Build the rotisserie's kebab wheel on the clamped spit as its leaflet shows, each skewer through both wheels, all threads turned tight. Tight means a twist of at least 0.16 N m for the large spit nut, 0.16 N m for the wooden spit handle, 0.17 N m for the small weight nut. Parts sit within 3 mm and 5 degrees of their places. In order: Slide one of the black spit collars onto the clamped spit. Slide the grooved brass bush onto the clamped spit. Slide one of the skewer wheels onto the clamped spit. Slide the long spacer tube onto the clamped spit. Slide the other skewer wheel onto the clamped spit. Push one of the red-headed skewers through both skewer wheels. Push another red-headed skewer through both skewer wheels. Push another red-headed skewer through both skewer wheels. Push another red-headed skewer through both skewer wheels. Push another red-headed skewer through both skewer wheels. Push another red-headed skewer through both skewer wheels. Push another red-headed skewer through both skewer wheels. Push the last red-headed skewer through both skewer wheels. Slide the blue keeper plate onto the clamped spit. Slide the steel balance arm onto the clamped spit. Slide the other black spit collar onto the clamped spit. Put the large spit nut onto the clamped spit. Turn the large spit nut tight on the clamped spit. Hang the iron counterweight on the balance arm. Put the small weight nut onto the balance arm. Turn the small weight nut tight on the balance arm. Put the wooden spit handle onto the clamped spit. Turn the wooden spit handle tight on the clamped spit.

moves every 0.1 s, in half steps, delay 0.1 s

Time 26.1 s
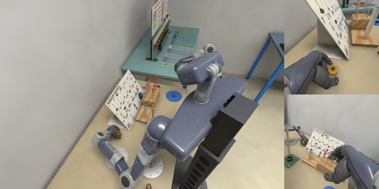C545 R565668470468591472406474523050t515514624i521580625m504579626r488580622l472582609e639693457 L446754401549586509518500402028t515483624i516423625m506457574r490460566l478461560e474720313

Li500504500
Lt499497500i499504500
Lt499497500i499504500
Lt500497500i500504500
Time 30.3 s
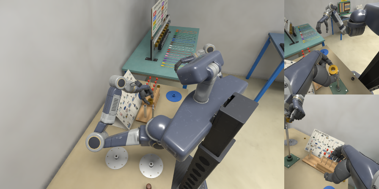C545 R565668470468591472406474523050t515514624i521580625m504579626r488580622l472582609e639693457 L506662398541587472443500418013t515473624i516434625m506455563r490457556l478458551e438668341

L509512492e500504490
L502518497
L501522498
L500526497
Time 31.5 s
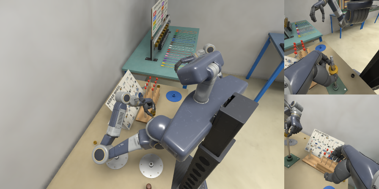C545 R565668470468591472406474523050t515514624i521580625m504579626r488580622l472582609e639693457 L508690396542586471443500418013t517473624i516434625m506455563r490457556l478458551e443689332

L500590497e537556466
L500588497e539552467
L500588497e541548468
L500590497e541544468
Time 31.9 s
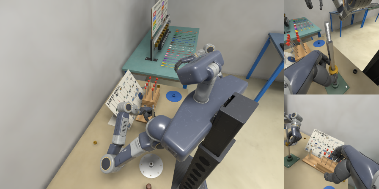C545 R565668470468591472406474523050t515514624i521580625m504579626r488580622l472582609e639693457 L508710396542586471443500418013t517473624i516434625m506455563r490457556l478458551e452702324

L500590497t500489497e541538471
L500582497e536530475
L500566497
L498548499
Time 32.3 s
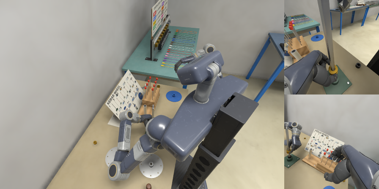C545 R565668470468591472406474523050t515514624i521580625m504579626r488580622l472582609e639693457 L508730396542586471443500418013t516472624i516434625m506455563r490457556l478458551e461710318

L498532499
L500522497
L500514497
L500506497
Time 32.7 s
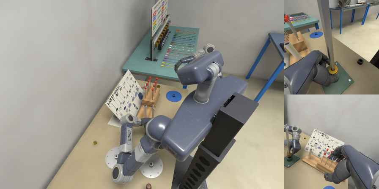C545 R565668470468591472406474523050t515514624i521580625m504579626r488580622l472582609e639693457 L508738396542586471443500418013t515472624i516434625m506455563r490457556l478458551e464713316

L498502499
hold
hold
L500498497t501491498i500510497
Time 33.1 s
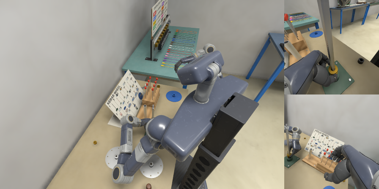C545 R565668470468591472406474523050t515514624i521580625m504579626r488580622l472582609e639693457 L508739396542586471443500418013t515472624i516434625m506455563r490457556l478458551e465713316

Lt500497499i500504499
L500496497t500501500i500499500
L498492499t500502500i501498500
L489476504t500503500i501498500
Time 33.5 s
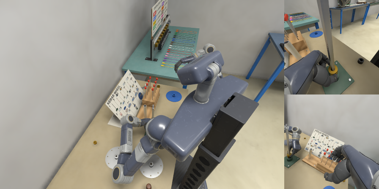C545 R565668470468591472406474523050t515514624i521580625m504579626r488580622l472582609e639693457 L508739396542586471443500418015t515473624i515433626m506455563r490457556l478458551e465713316

L472462506t500504500i500497500
L445464492500496500500t500512500i500489499m500501505r500502503l500501501
L420474472500492500500i499489500m500500506r500502506l501502505
L403492451500490500500m500500506r500501505l500501504e508478445
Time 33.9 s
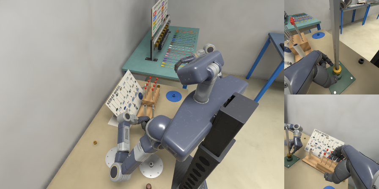C545 R565668471468591472406474523050t515514624i521580625m504579626r488580622l472582609e639693457 L499732396542586472445500416027t515482624i516424625m506456566r490459557l478459551e462709314

L397508436500488500500m500500506r500500503l500501503e519480438
L397516430500488500500m500501505r500500502l501502503e522484443
L396516432500488500500r500500502l501502503e517484457
L396516435500490500500m500500502r500500502e509482466
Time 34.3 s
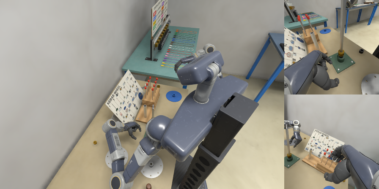C545 R565668470468591472406474523050t515514624i521580625m504579626r488580622l472582609e639693457 L476734383545586477453500412034t515487624i515419626m506456573r490459562l479461557e466706302

L397516433499490502500t500500501r500500502l500500502e502478476
L397516433499488502500r500500502e495476483
L399516435499488502500r500500502l500499501e489476488
L411514442499490502500e483478496
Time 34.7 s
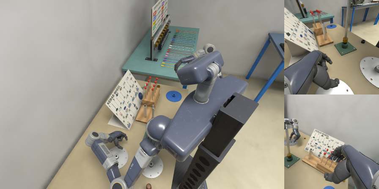C545 R565668470468591472406474523050t515514624i521580625m504579626r488580622l472582609e639693457 L456737370546586481460501408034t515487625i515419626m506456574r490459564l479462559e466702298

L426510451499492502500e483480502
L445508464e483484505
L463506476499498502500e486488504
L483502489
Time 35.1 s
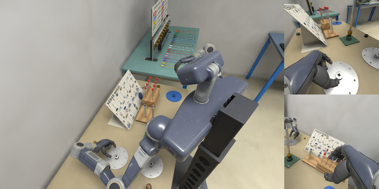C545 R565668470468591473406474523050t515514624i521580625m504579626r488580622l472582609e639693457 L439739359547586483466500406034t515487625i515419626m506456574r490459566l478461559e463698298

hold
hold
hold
hold
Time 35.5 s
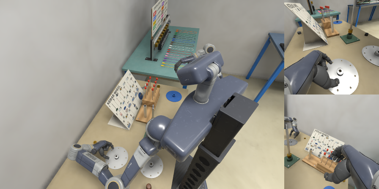C545 R565668470468591473406474523050t515514624i521580625m504579626r488580622l472582609e639693457 L437740358547587483467500406034t515487625i515419626m506456574r490459566l478461559e462697298

hold
L502498501
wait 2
L501500498
hold
L507510498t500495500i500505500
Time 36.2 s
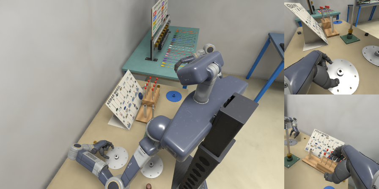C545 R565668470468591472406474523050t515514624i521580625m504579626r488580622l472582609e639693457 L437740358547587483467500406034t515487625i515419626m506456574r490459566l478461559e462697298

L520528498
L528542497503498500500t500498500i500502500
L531548494t500494499i500506499m500500499r500500499
L528544494500500500500t500499500i500501500m500501500r500500501
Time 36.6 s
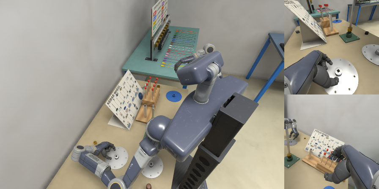C545 R565668470468591472406474523050t515514624i521580625m504579626r488580622l472582609e639693457 L440745358547587484467501406028t515483625i515423626m506456574r490459566l478461559e465701297

L522534495e515510497
L512520497t500502500m500500501
hold
L501500498
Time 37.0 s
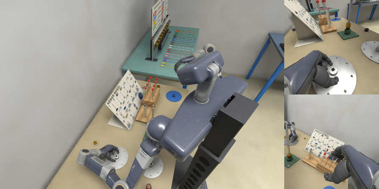C545 R565668470468591472406474523050t515514624i521580625m504579626r488580622l472582609e639693457 L445753357547587484467500406026t515482625i515425626m506457574r490459566l478461559e470704296

hold
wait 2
Lt500495500i500505500
Li500506500
L501500498t500495500i500506500
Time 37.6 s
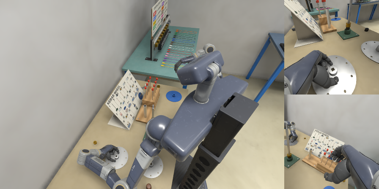C545 R565668470468591472406474523050t515514624i521580625m504579626r488580622l472582609e639693457 L445753357547587484467500406024t515480624i515427626m506457575r490459566l478461559e470704296

Lt500496500i500506500
Lt500496500i500506500
Lt500496500i500506500
Lt500496500i500501499
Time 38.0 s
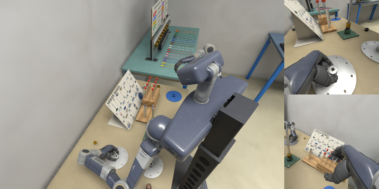C545 R565668470468591472406474523050t515514624i521580625m504579626r488580622l472582609e639693457 L445753357547587484467501406016t515475624i515432626m506457575r490459566l478461559e470704296

Lt500499500i500504499
Lt500492498i501511497m500500498r500500499
Lt501485496i502519495m500500497r500500497l501500497
L501496498t502480494i504523493m500500497
L500484497i504522493m500500497r500500497
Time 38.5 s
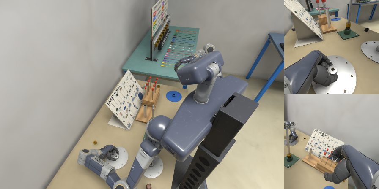C545 R565668470468591472406474523050t515514624i521580625m504579626r488580622l472582609e639693457 L445753357547587484467500406013t515473624i515434626m506456572r490459564l479461558e470704296

L501466498m500500497r500500497l501499498
L505442504m500500497r500500497l501499498
L510420510500502500500m500500497r500500497l500500498
L522408527500504500500m500500497r500500497l500500498e482474493
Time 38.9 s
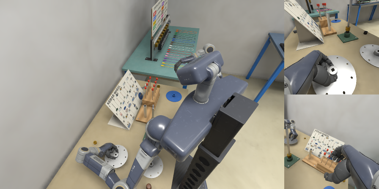C545 R564668470469591473406474523050t515514624i521580625m504579626r488580622l472582609e639693457 L445745358547587484467500406013t514473624i516435626m506456569r490460561l479460555e469703295

L535404546500506500500e474474500
L542404556500506500500m500500497r500499497l500499498e468466505
L545406559501508498500e458450508
L547406560501508498500e455450515
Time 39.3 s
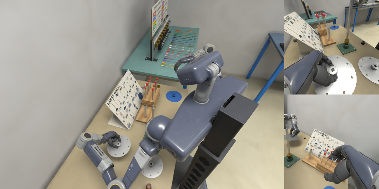C545 R564668470468591472406474523050t515514624i521580625m504579626r488580622l472582609e639693457 L454722369546587481462500408013t514473624i516435626m507456565r490459557l479459552e462693295

L547406560500506500500t504480494m500499498r499499499l500499499e453458527
L547406560500506500500e453460537
L545406559501508498500e452456544
L545406559501508498500i502520493r500499499e452450551
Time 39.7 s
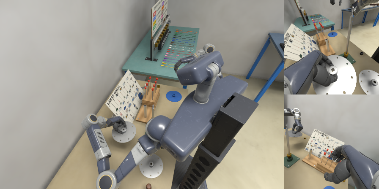C545 R565668470468591472406474523050t515514624i521580625m504579626r488580622l472582609e639693457 L463704381545587479457500410013t515474624i516435626m507455563r490458557l478459551e454686301

L547406560501506498500e453446559
L547406560501506498500e456442565
L545406559500506500500e461440571
L546406557500508500500e467436576
